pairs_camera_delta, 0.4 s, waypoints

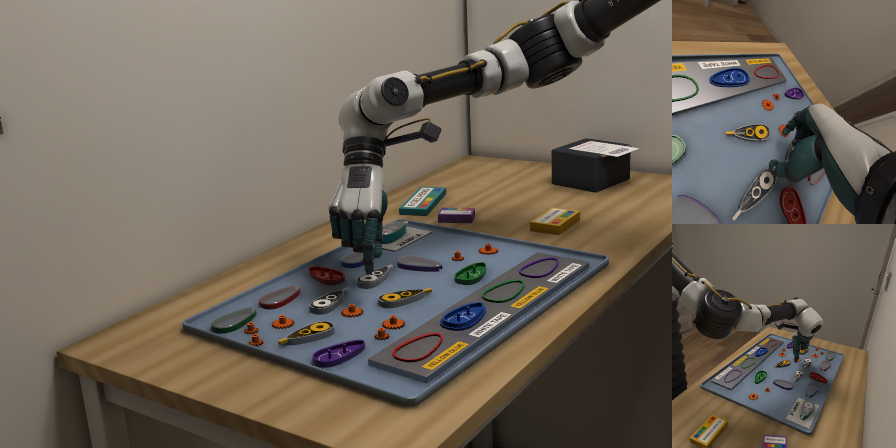R 55 49 1367, 9 95 31, -22 32 -92, 29, tips 15 16 124, 15 77 125, 6 43 74, -10 40 66, -21 39 60. Base. Camera 546, -8 -95 -31

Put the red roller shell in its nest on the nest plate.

position x=-58 y=-13 z=+68 rotation rx=+2.7 ry=+29.7 rz=+10.0 grip=+1 thumb thumb_x=+0 thumb_y=+0 thumb_z=+0 index index_x=+0 index_y=+0 index_z=+0 middle middle_x=+0 middle_y=+0 middle_z=+0 ring ring_x=-1 ring_y=+0 ring_z=+0 little little_x=+0 little_y=+0 little_z=+0 | base forward=+0 left=+0 turn_left=+0.0
